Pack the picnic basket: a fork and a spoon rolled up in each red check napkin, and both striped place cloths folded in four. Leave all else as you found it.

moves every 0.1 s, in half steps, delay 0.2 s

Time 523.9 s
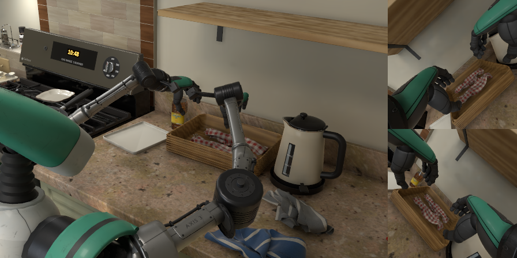C525 R533625541511591539517459590051t515514625i521580626m504580626r488580622l472583609e528620422 L503624560529591530434542437052t515487624i521420625m504420625r487420622l473418609e403634507

hold
hold
hold
hold
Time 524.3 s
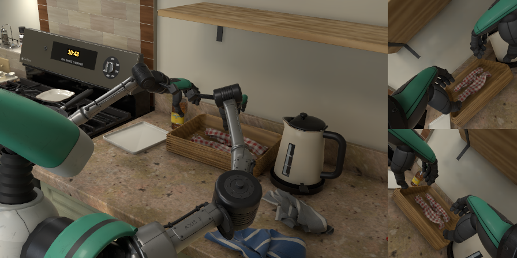C525 R533626542510592539517460590051t515514625i521580626m504580626r488580622l472583609e528620421 L503626561528591529434541437052t515487624i521420625m504420625r487420622l473418609e402634506

hold
hold
hold
hold
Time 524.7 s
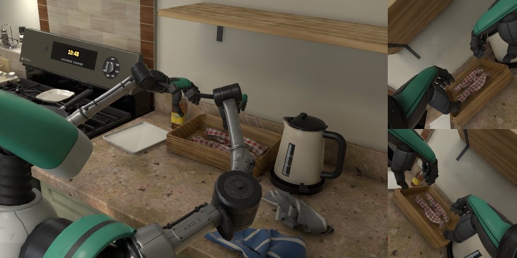C525 R533626541510591539517460590051t515514625i521580626m504580626r488580622l472583609e528620421 L503625560528591530434541437052t515487624i521420625m504420625r487420622l473418609e402633506

R502498491 L498500492
R507502482498502500500i500499500l500499500 L499504484498500502500t500498500i500501500
R514506469495506503500 L500512471495500503500t500499500m500501500
R521506455491508506500t500501500m500499500r500499500l500499500 L499518457491500506500i500500501m501500500r500501500l500501500
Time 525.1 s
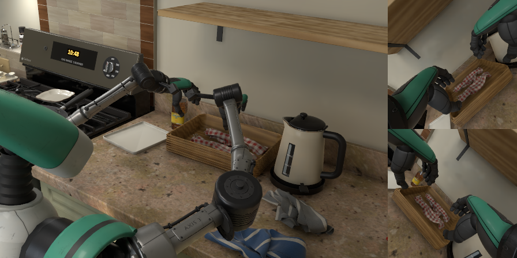C525 R533626541510591539517460590051t515514625i521580626m504580626r488580622l472583609e528620420 L503625560529591530434541437052t515487624i521420625m504420625r487420622l473418609e402634506

R526508439489510506500i500499500l500499500 L499522445489498506500i500501500m500501500
R530510428489512508500r500498500l500499500 L499524435489498508500i501500500l500502500
R531512424487512509500t500505500i500497500m500499500r500499500l500499500 L500526431487498509500t500495500i500503500m500501500r500501500
R533512424486512509500t500502500i500498500m500498500r500499500l500498500 L500526429487500509500t500498500i500502500m500502500r500502500
